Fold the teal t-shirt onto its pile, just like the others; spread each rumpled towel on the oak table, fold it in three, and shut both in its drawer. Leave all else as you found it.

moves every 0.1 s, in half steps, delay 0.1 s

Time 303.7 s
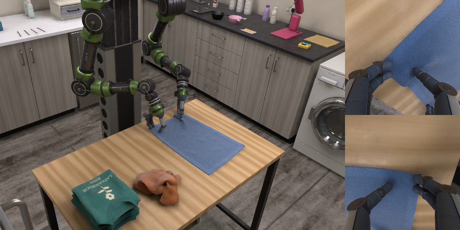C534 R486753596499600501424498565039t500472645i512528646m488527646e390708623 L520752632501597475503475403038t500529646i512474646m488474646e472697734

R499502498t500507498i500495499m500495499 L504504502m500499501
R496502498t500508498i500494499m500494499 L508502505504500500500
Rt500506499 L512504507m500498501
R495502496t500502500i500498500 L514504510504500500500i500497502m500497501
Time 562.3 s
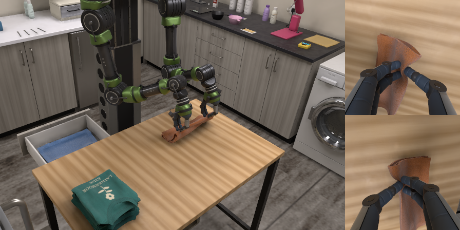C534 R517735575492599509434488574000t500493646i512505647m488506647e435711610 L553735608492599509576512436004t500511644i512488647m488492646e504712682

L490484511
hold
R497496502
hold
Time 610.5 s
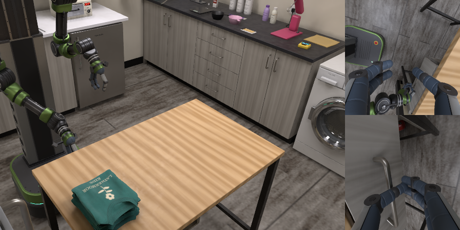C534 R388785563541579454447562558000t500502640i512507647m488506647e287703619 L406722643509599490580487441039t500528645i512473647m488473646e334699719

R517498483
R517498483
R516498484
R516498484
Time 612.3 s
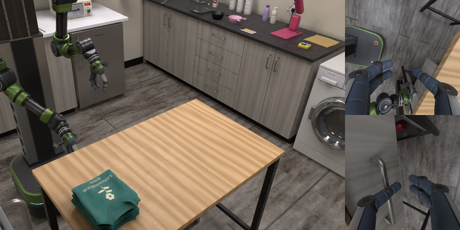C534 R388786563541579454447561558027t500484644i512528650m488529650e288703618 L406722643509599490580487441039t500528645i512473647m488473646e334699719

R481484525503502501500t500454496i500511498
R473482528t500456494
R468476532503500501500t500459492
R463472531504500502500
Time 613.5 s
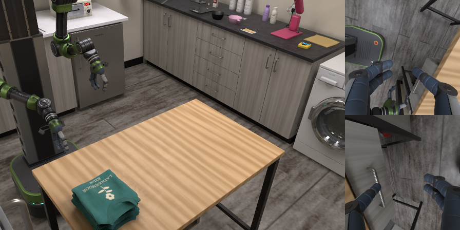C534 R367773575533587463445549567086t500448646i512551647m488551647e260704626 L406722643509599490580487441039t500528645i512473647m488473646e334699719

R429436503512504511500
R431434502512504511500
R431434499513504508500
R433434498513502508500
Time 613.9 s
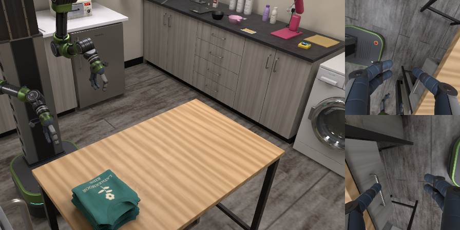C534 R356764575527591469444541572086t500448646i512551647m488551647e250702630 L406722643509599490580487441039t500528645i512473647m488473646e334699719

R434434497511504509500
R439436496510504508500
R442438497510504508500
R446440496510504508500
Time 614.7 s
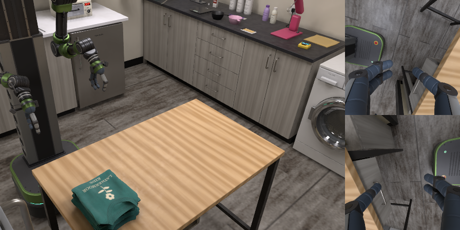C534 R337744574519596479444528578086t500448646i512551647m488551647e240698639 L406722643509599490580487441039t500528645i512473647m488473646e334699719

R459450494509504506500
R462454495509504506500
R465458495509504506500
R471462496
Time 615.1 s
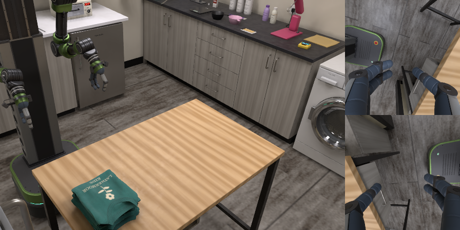C534 R330736573515597483445523580086t500448646i512551647m488551647e240697643 L406722643509599490580487441039t500528645i512473647m488473646e334699719

R476468497505502504500
R482474498505502504500
R486480497
R492488498
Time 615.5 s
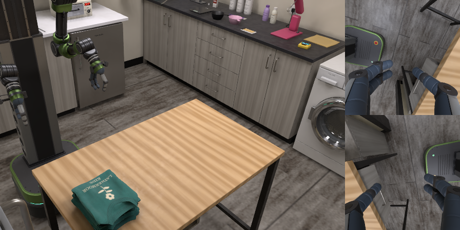C534 R326731573513598486445518582086t500448646i512551647m488551647e242697645 L406722643509599490580487441039t500528645i512473647m488473646e334699719

R494494499
hold
hold
hold
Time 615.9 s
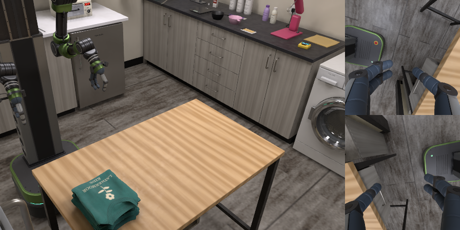C534 R325729573512598487446517582086t500448646i512551647m488551647e242697645 L406722643509599490580487441039t500528645i512473647m488473646e334699719

hold
hold
hold
hold
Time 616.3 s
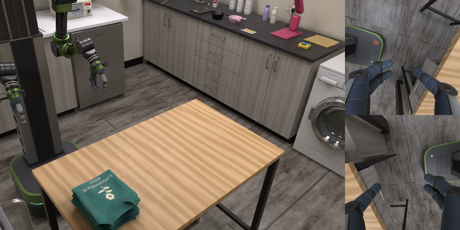C534 R325729573512598487446517582086t500448646i512551647m488551647e242697645 L406722643509599490580487441039t500528645i512473647m488473646e334699719

hold
hold
hold
hold
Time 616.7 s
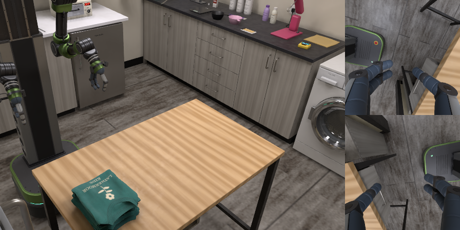C534 R325729573512598487446517582086t500448646i512551647m488551647e242697645 L406722643509599490580487441039t500528645i512473647m488473646e334699719

done
